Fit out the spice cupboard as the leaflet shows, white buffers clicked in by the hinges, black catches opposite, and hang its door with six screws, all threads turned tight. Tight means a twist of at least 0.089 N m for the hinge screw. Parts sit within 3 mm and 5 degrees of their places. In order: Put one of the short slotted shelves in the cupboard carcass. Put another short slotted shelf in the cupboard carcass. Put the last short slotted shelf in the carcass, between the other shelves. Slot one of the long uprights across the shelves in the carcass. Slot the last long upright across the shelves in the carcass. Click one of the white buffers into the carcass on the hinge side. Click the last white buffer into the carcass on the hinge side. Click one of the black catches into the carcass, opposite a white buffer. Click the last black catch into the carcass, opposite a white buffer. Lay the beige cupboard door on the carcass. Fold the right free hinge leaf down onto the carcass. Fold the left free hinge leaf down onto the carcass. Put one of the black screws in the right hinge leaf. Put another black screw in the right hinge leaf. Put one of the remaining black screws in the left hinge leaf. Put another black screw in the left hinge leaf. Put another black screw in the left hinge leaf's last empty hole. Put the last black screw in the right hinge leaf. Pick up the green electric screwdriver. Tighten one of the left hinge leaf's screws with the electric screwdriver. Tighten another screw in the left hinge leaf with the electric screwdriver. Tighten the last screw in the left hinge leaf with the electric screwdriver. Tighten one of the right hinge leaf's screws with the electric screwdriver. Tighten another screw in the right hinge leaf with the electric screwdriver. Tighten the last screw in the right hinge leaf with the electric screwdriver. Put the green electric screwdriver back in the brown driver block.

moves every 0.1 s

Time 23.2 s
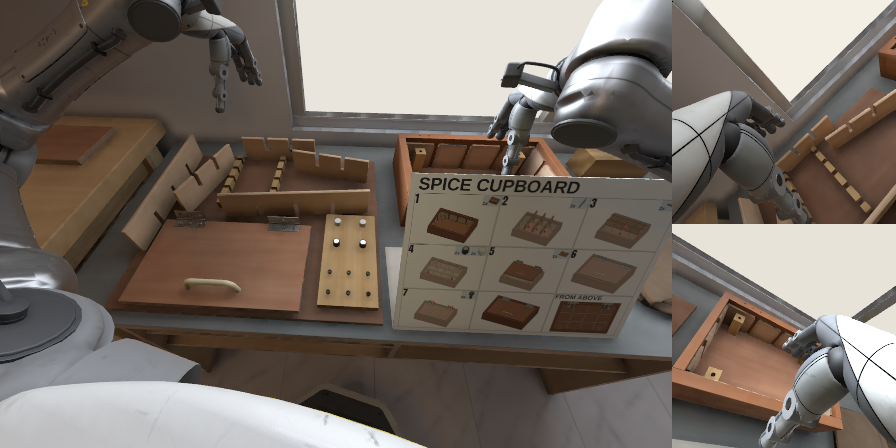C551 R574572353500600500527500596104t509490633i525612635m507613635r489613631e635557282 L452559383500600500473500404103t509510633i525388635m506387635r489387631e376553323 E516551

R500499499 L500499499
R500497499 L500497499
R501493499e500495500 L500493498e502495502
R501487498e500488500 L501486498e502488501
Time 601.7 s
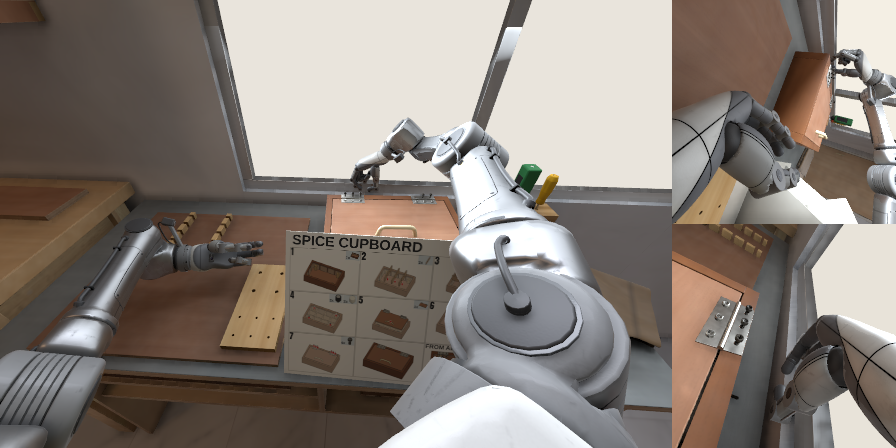C539 R524625452498600495405500530007t517534622i518568624m507547580r489544571e562554367 L447613367593467480463430439024t515470634i526430635m506430636r489456571e411589276 E459539

hold
hold
R500503487501495499500
R500508477501490499500
R501513475500489500500
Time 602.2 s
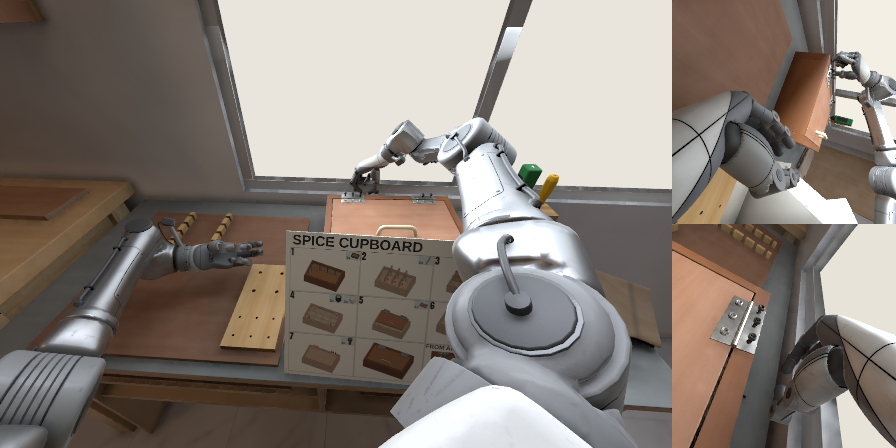C539 R525627448500600496403500523007t517534622i518568624m507547580r489544571e565551366 L447613367593467480463430439024t515470634i526430635m506430636r489456571e411589276 E459539

R501518480499491500500
R500525486497495500500
R499530491495499501500
R499529494495500501500
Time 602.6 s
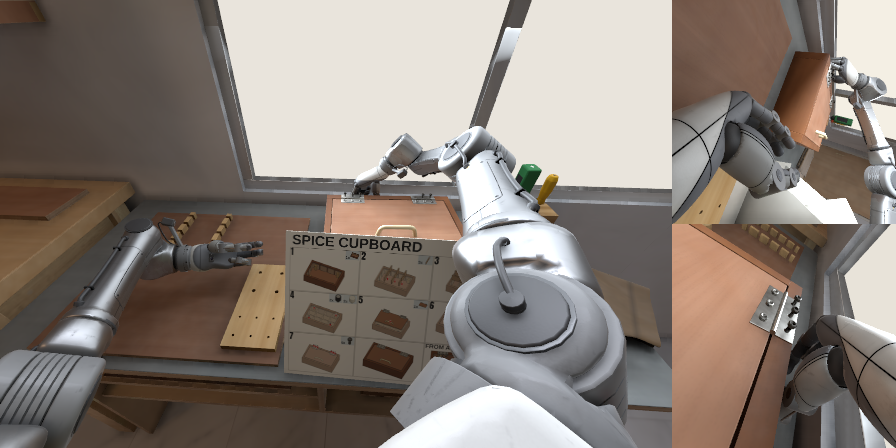C539 R525637442499600492401501515007t517534622i518568624m507547580r489544571e565557366 L447613367593467481463430439024t515470634i526430635m506430636r489456571e411589277 E459539

R500524494496500501500
R500513495
R500504496
hold
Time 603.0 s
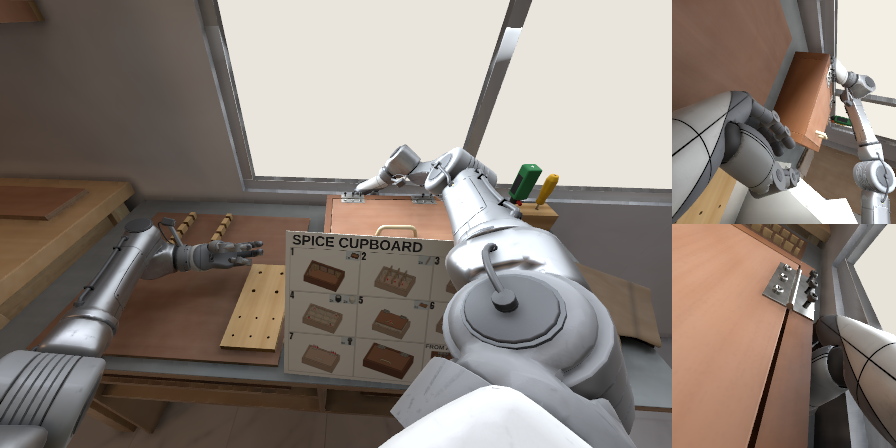C539 R525644441498599488401500515007t517534622i518568624m507547580r489544571e561566366 L447613367593467481463430439024t515470634i526430635m506430636r489456571e411589276 E459539

hold
hold
R500500496499500500500
R501502495t500500501
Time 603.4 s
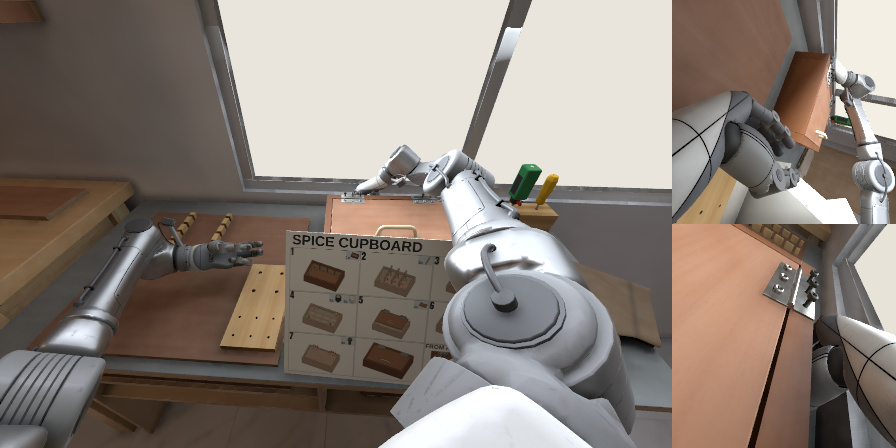C539 R525644441498599487401500515007t517534622i518568624m507547580r489544571e560567366 L447613367593467481463430439024t515470634i526430635m506430636r489456571e411589276 E459539

R501503495499500500500
R501501495
R500501495
R500499495
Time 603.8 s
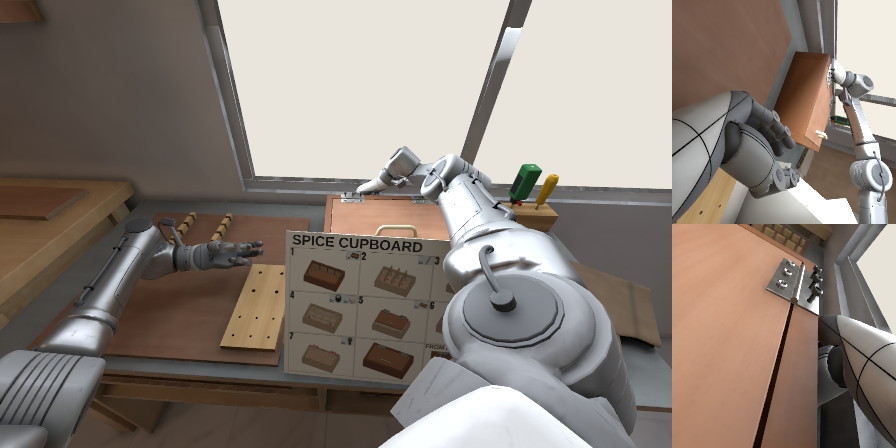C539 R525645440498599486401501515007t517534623i518568624m507547580r489544571e559569366 L447613367593467480463430439024t515470634i526430635m506430636r489456571e411589276 E459539

hold
Rt500500499
hold
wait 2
Rt500501500i500499500
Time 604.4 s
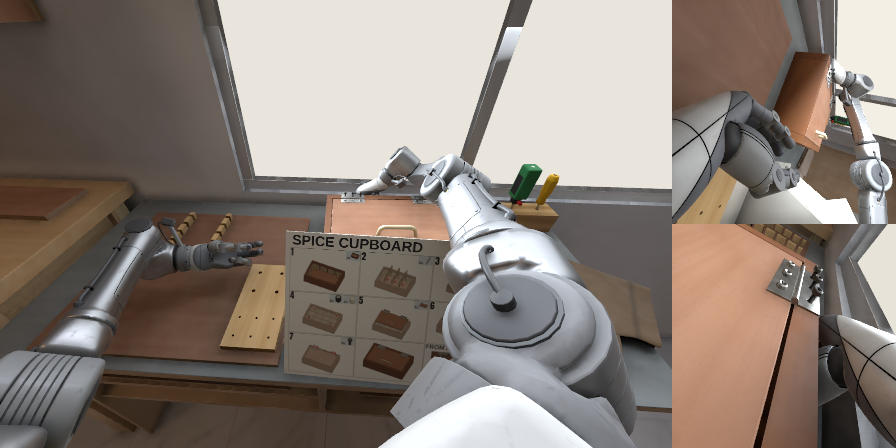C539 R525645440499599485401501515007t517535622i518568624m507547580r489544571e559569365 L447613367593467480463430439024t515470634i526430635m506430636r489456571e411589276 E459539

Rt500504500i500496500
R500499496
Rt501504500i501496500
Rt501504500i501496500
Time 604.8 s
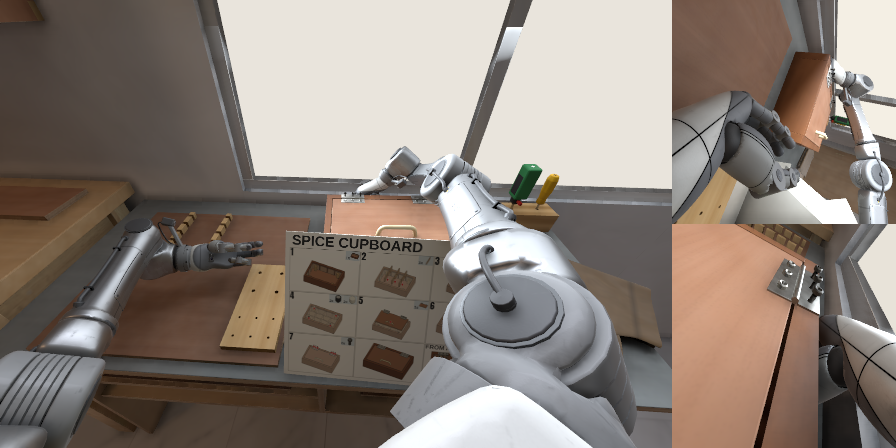C539 R525645440498599484401501514000t518539622i519564624m507547580r489544571e559569365 L447614367593467481463430439024t515470634i526430635m506430636r489456571e411589276 E459539

Rt501504500i501496500
Rt501504500i500496500
R499499497t501504500i500496500
Rt500501500i499500500
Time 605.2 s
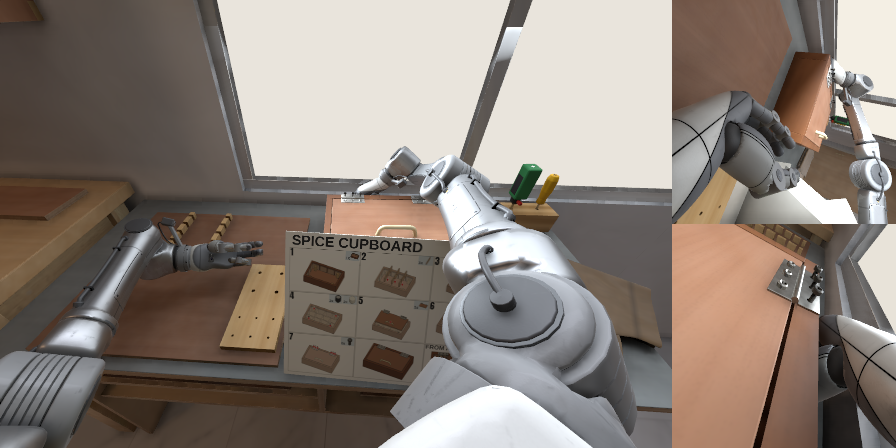C539 R525645439498599484401501514000t518542623i519560624m507547580r489544571e559569365 L447614367593467480463430439024t515470634i526430635m506430636r489456571e411589276 E459539

Rt500503499i500497498m500500499r500500499
Rt500504498i501495497m500500496r500500497
hold
Rt500505498m500500496r500500497
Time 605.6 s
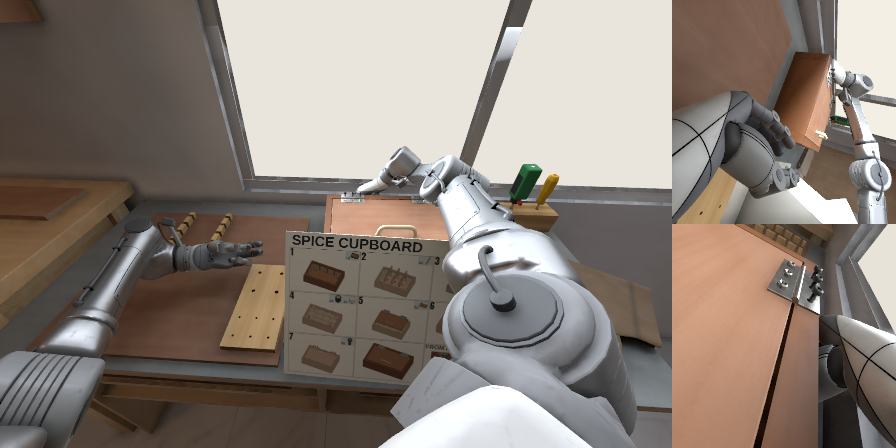C539 R525645439498599484401501514000t518541622i519560624m507547576r489544569e559569365 L447614367593467481463430439024t515470634i526430635m506430636r489456571e411589276 E459539

Rt500505498m500500497r500500497
Rm500500497r500500497
Rm500500497r500500497
hold
Rm500500497r500501497
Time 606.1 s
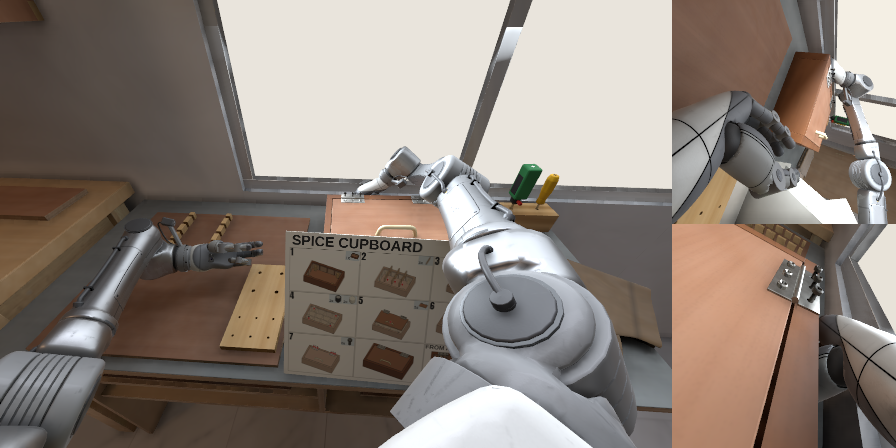C539 R525645439498599484401501514000t518541622i519560624m507547572r489544565e559569365 L447614367593467481463430439024t515470634i526430635m506430636r489456571e411589276 E459539

hold
hold
Rm500501499r500501499
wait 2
R499498498
hold
R499497499
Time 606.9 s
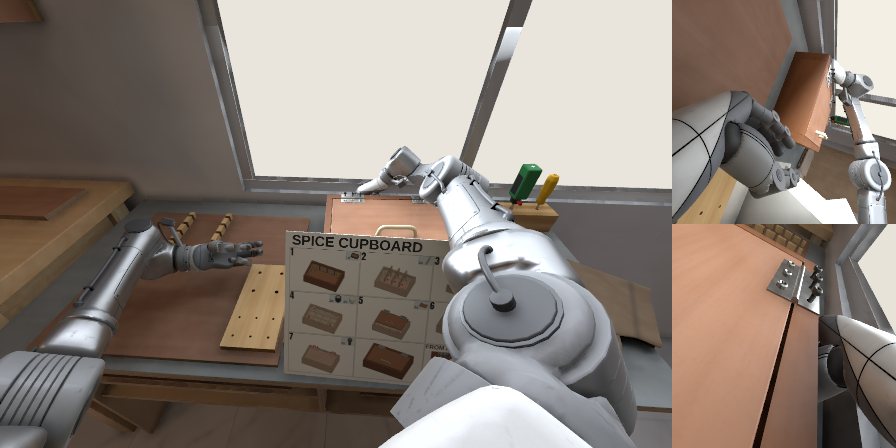C539 R525645440498599484401500514000t518541622i519560624m507548570r489545562e559570365 L447613367593467480463430439024t515470634i526430635m506430636r489456571e411589276 E459539

R499496500504501499500
R499494501505501499500
R499491501505501499500
R500490502505501499500
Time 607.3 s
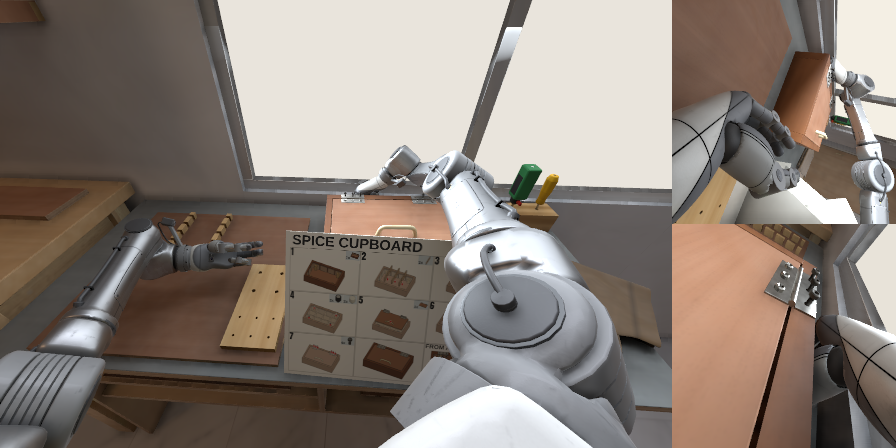C539 R525644441499599488401501515000t518541622i519560624m507548570r489545562e561566366 L447613367593467480463430439024t515470634i526430635m506430636r489456571e411589276 E459539

R500489502505500500500
R500492500503500500500t500504498i500497499m500500501r500500501
Rt500504499m500500502r500500502
Rt500504499m500500503
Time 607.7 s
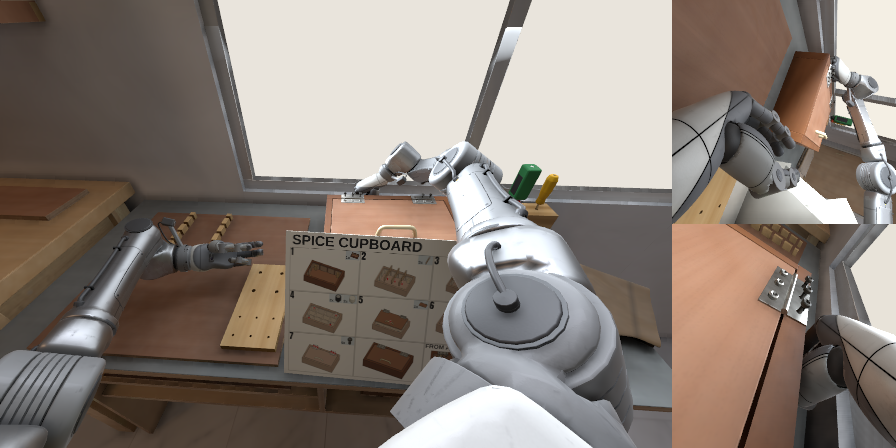C539 R525642443499600492401500515000t518541622i519560624m507548570r489545563e562563366 L447613367593467480463430439024t515470634i526430635m506430636r489456571e411589276 E459539

Rt500504499r500499502
Rt500503499
hold
R500499497
R500501498
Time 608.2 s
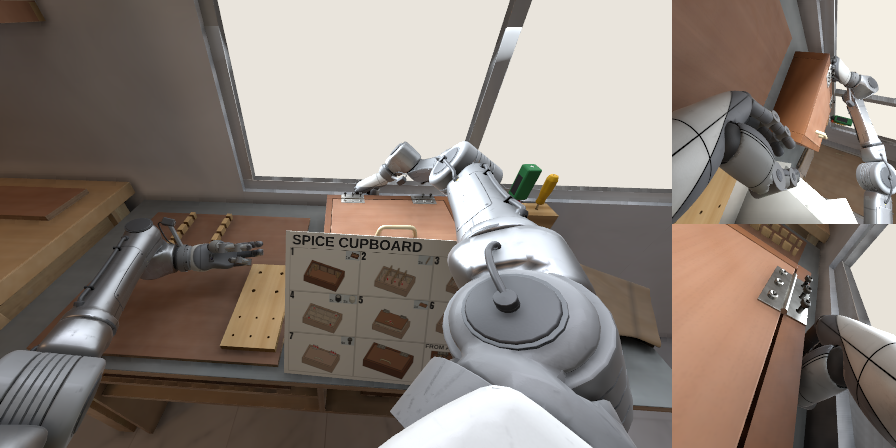C539 R525642443499600492401500515000t518542623i519560624m507548572r489544565e563563366 L447613367593467480463430439024t515470634i526430635m506430636r489456571e411589276 E459539

R500504499501500500500
R500506499
R500505499502500499500
R500502498
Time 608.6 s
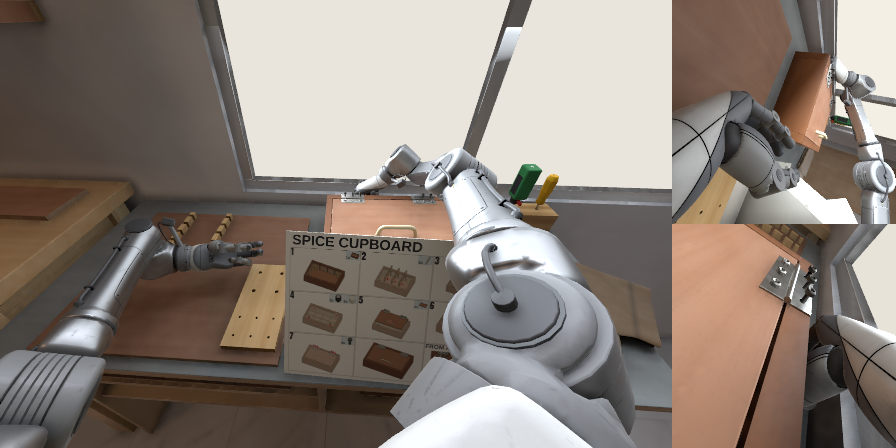C539 R525644444500600493401501515000t518542623i519560624m507548572r489544565e561566366 L447613367593467481463430439024t515470634i526430635m506430636r489456571e411589276 E459539

hold
Rt500504498i501498499m500500501r500500501
hold
R500497497t499503498
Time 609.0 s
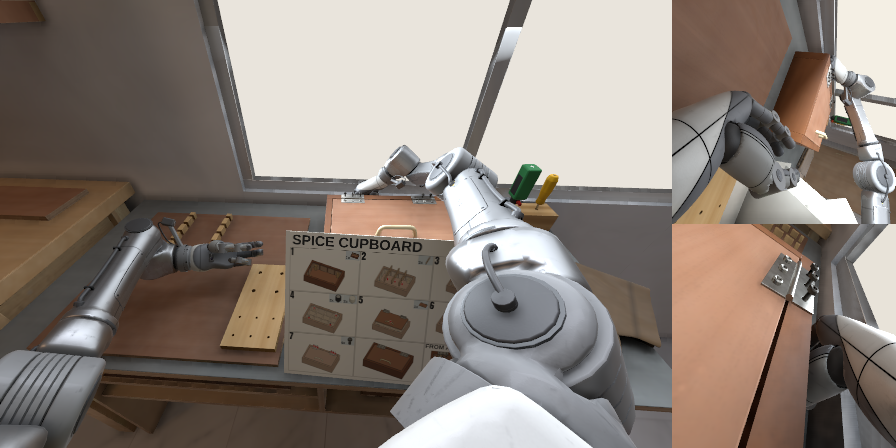C539 R525645444500600494401501515000t518542622i520560624m507548573r489544565e561566366 L447613367593467481463430439024t515470634i526430635m506430636r489456571e411589276 E459539

R500491497
R500484497
R500475498
R499471498
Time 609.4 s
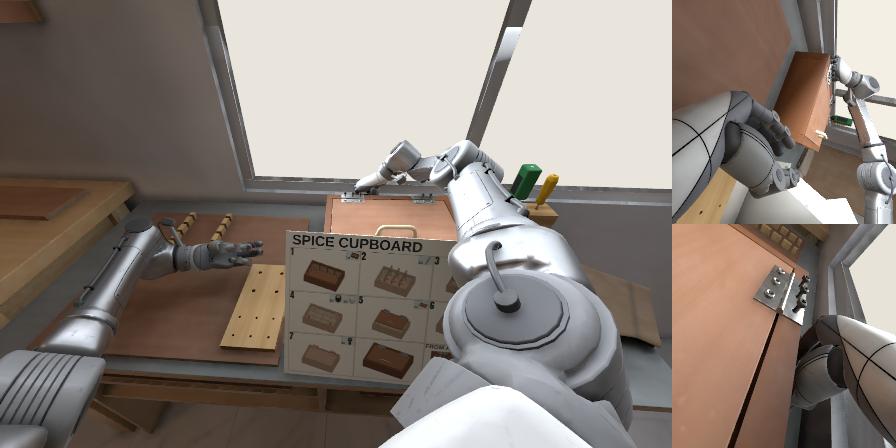C539 R525640444500600494401501515000t518542622i520560624m507548573r489544566e563561366 L447613367593467480463430439024t515470634i526430635m506430636r489456571e411589276 E459539

R500468499e499482502
R500469498
R500467498
R500464497
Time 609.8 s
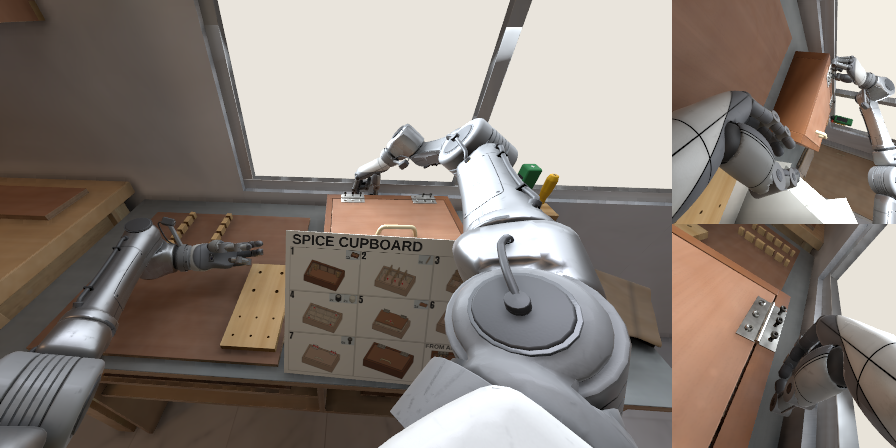C539 R525627444500600494401501515000t518542622i520560624m507548573r489544566e565551366 L447613367592467480463430439024t515470634i526430635m506430636r489456571e411589276 E459539

R501462494
R503464489500498500500
R506472478501495501500
R509481468502493501500
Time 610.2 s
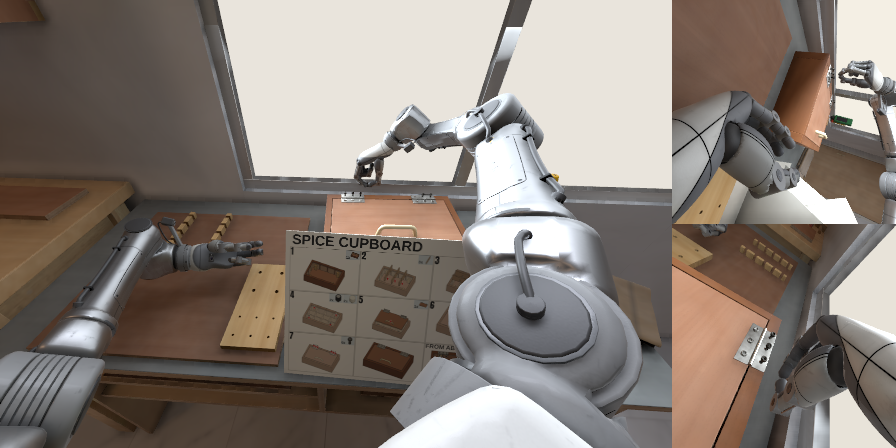C539 R526613440500600495401501512000t518542622i520560624m507548573r489544566e572540363 L447613367592467480462430439024t515470634i526430635m506430636r489456571e411589276 E459539

R513486458502491500500
R514488453503489500500t500504499i500497499
R515491456502486501500t500504499i500496499m500500499r500500499
R515493463501483501500t500505499i500496498r500501498
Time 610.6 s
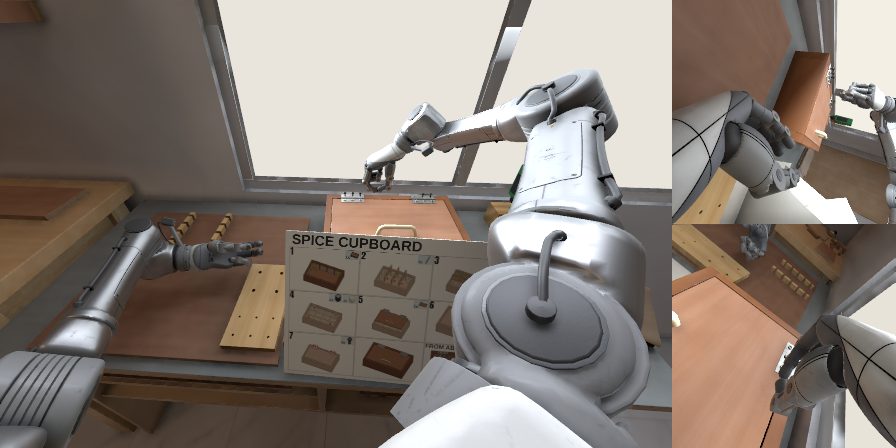C539 R532609424500600500400500497000t518542622i519560624m507548573r489544565e588530353 L447613367592467480463431439024t515470634i526430635m506430636r489456571e411589277 E459539

R514496474500481500500t500505498i501495497m500500498
R513498483500480500500t500505498m500500498r500501498
R512499489500480500500t500506498i501495498m500500498
R512500493499480500500t500505498
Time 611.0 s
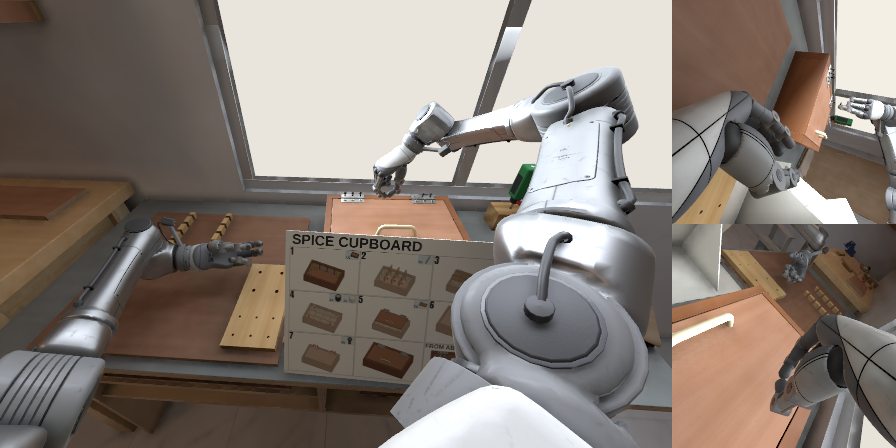C539 R537608416500600501405500470000t518542622i520560624m507548571r489546563e590530351 L447613367593467480463430439024t515470634i526430635m506430636r489456571e411589276 E459539

R511500494499480499500t500505498r500500499e483504512
R511500494500480499500t500505498
R511499494500480500500t500505498
R512499494499480500500t500505498m500501499
